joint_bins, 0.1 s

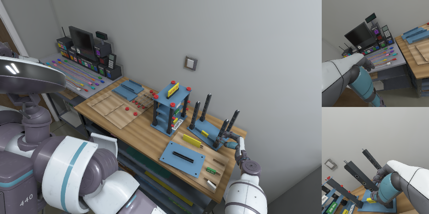R joints 162 119 -138 94 142 -34 -1, 570 -670 113, 52 79 -32, 84 -55 1, 18, tips 21 39 154, 33 77 155, 9 76 155. L joints 57 103 -27 115 87 -53 24, 599 550 242, -1 0 -100, -100 0 1, 119, tips 21 14 152, 30 -130 154, 6 -130 154. Torso joints 434. Base. Camera -126 -452 890, 72 16 -67, 26 -96 5

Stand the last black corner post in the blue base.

128 128 128 128 128 128 128 41 128 126 128 128 130 128 128 130 128 128 128 128 128 128 128 128 255 128 128 128 128 128 128 128 128 128 128 128 128 128
